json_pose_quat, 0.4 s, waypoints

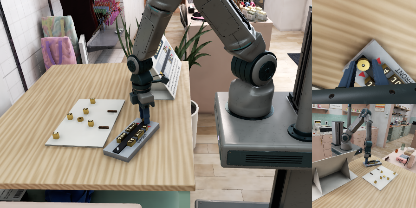R 436 0 41, 0 0 -100, -48 88 0, 31. Base. Camera 254 916 629, 13 -86 -49, -99 -11 -6
{"arm": {"position": [0.436, 0.000, 0.041], "rotation": [0.002, -0.245, 0.969, 0.000], "gripper": 0.031}, "base": [0.000, 0.000, 0.000]}

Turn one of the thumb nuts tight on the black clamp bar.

{"arm": {"position": [0.436, 0.002, 0.044], "rotation": [0.004, -0.612, 0.791, 0.002]}, "base": [0.000, 0.000, -0.001]}
